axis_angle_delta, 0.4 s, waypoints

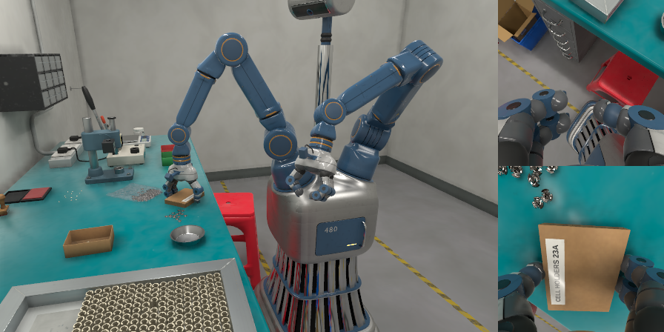R -11 -508 22, 0 -1 -100, -65 -76 0, 81, tips 0 -52 116, 15 52 117, -16 52 117. L 348 -213 139, 29 -37 -88, -79 -62 0, 25, tips 0 25 108, 15 -23 109, -16 -23 109. Camera 1087 -560 486, -92 24 -32, 25 97 -1

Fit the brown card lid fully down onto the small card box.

right position: 0.0 0.1 1.3; rotation: 0.83 -0.55 -0.05 0.4; gripper: 6.6; thumb: 0.0 0.8 0.0; index: 0.0 -0.8 0.0; middle: 0.0 -0.9 0.0
left position: 0.0 0.0 0.0; gripper: 2.5; thumb: 0.0 0.0 0.0; index: 0.0 0.0 0.0; middle: 0.0 0.1 0.0
